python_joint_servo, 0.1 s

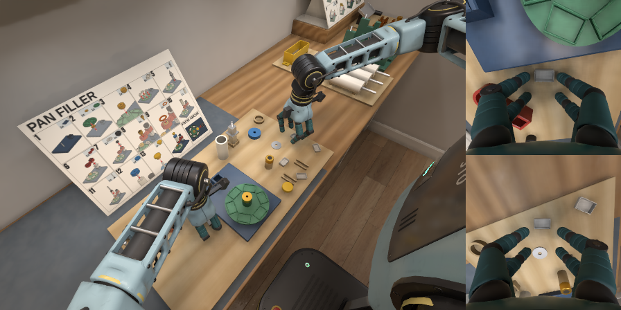R joints 73 61 -94 113 -106 75 74, 417 -238 52, 0 0 -100, -95 33 0, 41, tips 19 -29 131, 19 28 131, -19 28 131, -19 -28 131. L joints 69 45 -94 105 -110 77 -127, 429 160 26, 0 0 -100, -98 18 0, 39, tips 18 27 131, 19 -28 131, -19 -28 131, -19 28 131. Torso joints 718. Base. Camera 204 262 608, 43 -43 -79, -74 -67 -3
right.servo_j([1.270, 1.057, -1.647, 1.968, -1.847, 1.316, 1.284])
right.gripper.move(0.041)
right.move_thumb(0.019, -0.029, 0.131)
right.move_index(0.019, 0.028, 0.131)
right.move_middle(-0.019, 0.028, 0.131)
right.move_ring(-0.019, -0.028, 0.131)
left.servo_j([1.206, 0.780, -1.634, 1.831, -1.914, 1.337, -2.218])
left.gripper.move(0.039)
left.move_thumb(0.018, 0.027, 0.131)
left.move_index(0.019, -0.028, 0.131)
left.move_middle(-0.019, -0.028, 0.131)
left.move_ring(-0.019, 0.028, 0.131)
torso.move(0.718)
base.move(0.000, 0.000, 0.000)

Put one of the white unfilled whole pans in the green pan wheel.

right.move_index(0.019, 0.029, 0.131)
right.move_ring(-0.019, -0.029, 0.131)
left.servo_j([1.202, 0.781, -1.636, 1.829, -1.919, 1.331, -2.219])
left.gripper.move(0.030)
left.move_thumb(0.018, 0.024, 0.131)
left.move_index(0.019, -0.023, 0.131)
left.move_middle(-0.019, -0.024, 0.131)
left.move_ring(-0.019, 0.023, 0.131)
